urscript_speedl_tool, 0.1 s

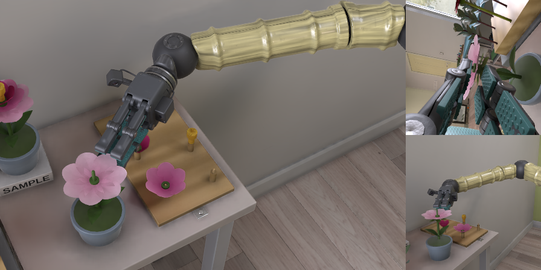R -92 797 610, -42 13 -90, 9 99 11, 16. Camera 951, 6 77 63, 100 -7 0

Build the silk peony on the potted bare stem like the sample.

speedl(in_tool([-0.005, -0.004, -0.060, 0.00, 0.00, 0.00]), a=5)
rq_move(219)
